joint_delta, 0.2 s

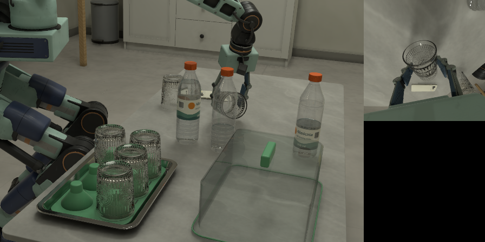R joints 43 77 57 70 -46 65 -95, 607 -71 517, -8 29 -96, -97 -25 0, 73. Torso joints 83. Base. Camera 384 -1471 1005, 6 93 -37, 100 -5 4

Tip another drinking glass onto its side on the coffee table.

R514544527456544538443491
